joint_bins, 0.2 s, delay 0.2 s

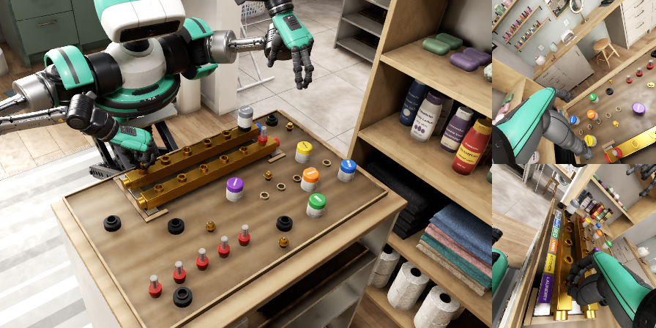R joints 95 81 -60 133 113 -64 -18, 402 -152 946, 4 8 -100, 34 94 9, 6, tips 16 35 124, 23 55 124, 7 57 124, -10 43 56, -22 42 51. L joints 122 35 -50 86 69 -115 40, 550 179 1186, 1 0 -100, -100 0 -1, 96, tips 15 12 123, 23 -106 124, 6 -106 125, -10 -40 66, -21 -39 60. Torso joints 132. Base. Camera 1216 -487 1707, -57 49 -66, 60 80 6

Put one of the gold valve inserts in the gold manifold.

130 127 130 128 130 126 130 0 128 128 128 128 128 128 128 128 128 128 128 128 128 128 128 128 129 129 129 129 128 129 255 128 128 128 128 128 128 128 128 128 128 128 128 128 128 128 128 128 128 128
